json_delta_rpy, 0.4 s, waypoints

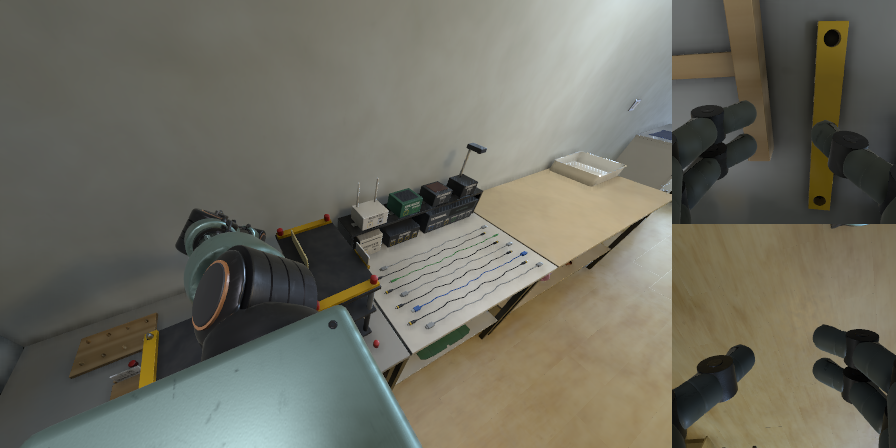R 226 -301 952, 9 -15 -98, 21 97 -12, 36, tips 0 -27 145, 12 26 147, -12 26 147. L 47 751 899, -12 4 -99, 99 -4 -12, 34, tips 0 26 146, 12 -25 147, -12 -25 147. Base. Head 65 40. Camera 85 79 1695, 32 69 -64, 91 -42 0

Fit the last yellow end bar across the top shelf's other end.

{"right": {"position": {"x": 0.5, "y": 0.1, "z": -0.1}, "rotation": {"roll": 0.0, "pitch": 0.1, "yaw": 0.0}, "grip": 0.29, "thumb": {"thumb_x": 0.0, "thumb_y": -0.3, "thumb_z": 0.1}, "index": {"index_x": 0.0, "index_y": 0.5, "index_z": 0.1}, "middle": {"middle_x": 0.0, "middle_y": 0.5, "middle_z": 0.1}}, "left": {"position": {"x": 33.7, "y": -36.8, "z": -41.5}, "rotation": {"roll": 4.6, "pitch": -5.7, "yaw": 2.6}, "thumb": {"thumb_x": 0.0, "thumb_y": 0.0, "thumb_z": 0.1}, "index": {"index_x": 0.0, "index_y": 0.0, "index_z": 0.4}, "middle": {"middle_x": 0.0, "middle_y": 0.0, "middle_z": 0.4}}, "base": {"forward": 0.1, "left": 0.1, "turn_left": 0.0}}
